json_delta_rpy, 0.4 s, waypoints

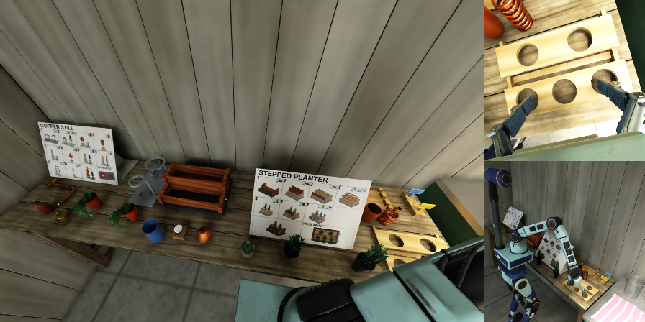R 266 -502 25, 33 1 -94, 1 -100 -1, 138. Base. Camera 0 147 758, 70 11 -71, 15 -99 0

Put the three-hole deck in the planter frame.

{"arm": {"position": {"x": 4.0, "y": 0.6, "z": -8.0}, "rotation": {"roll": -0.2, "pitch": -0.1, "yaw": -0.6}}, "base": {"forward": -0.6, "left": -0.2, "turn_left": 0.0}}
